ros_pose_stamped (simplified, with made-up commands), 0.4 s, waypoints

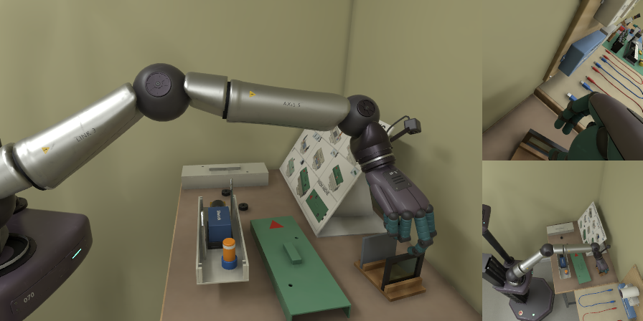R 767 168 110, 14 8 -99, 50 -87 0, 27, tips 15 26 124, 24 68 126, 6 68 126, -10 40 66, -21 39 59. Base. Camera 577 -389 455, -18 92 -35, 98 19 0
pose: {position: {x: 0.7672, y: 0.1677, z: 0.1101}, orientation: {x: -0.963, y: -0.258, z: -0.077, w: 0.021}}
gripper: {position: 0.0267}
thumb: {thumb_x: 0.0145, thumb_y: 0.0260, thumb_z: 0.1242}
index: {index_x: 0.0236, index_y: 0.0677, index_z: 0.1256}
middle: {middle_x: 0.0064, middle_y: 0.0678, middle_z: 0.1255}
ring: {ring_x: -0.0097, ring_y: 0.0400, ring_z: 0.0660}
little: {little_x: -0.0214, little_y: 0.0389, little_z: 0.0595}
base: {forward: 0.0000, left: 0.0000, turn_left: 0.000}

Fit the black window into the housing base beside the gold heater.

pose: {position: {x: 0.7702, y: 0.1678, z: 0.1071}, orientation: {x: -0.965, y: -0.248, z: -0.084, w: 0.019}}
gripper: {position: 0.0264}
thumb: {thumb_x: 0.0146, thumb_y: 0.0261, thumb_z: 0.1243}
index: {index_x: 0.0236, index_y: 0.0676, index_z: 0.1252}
middle: {middle_x: 0.0063, middle_y: 0.0675, middle_z: 0.1248}
ring: {ring_x: -0.0098, ring_y: 0.0404, ring_z: 0.0662}
little: {little_x: -0.0212, little_y: 0.0390, little_z: 0.0599}
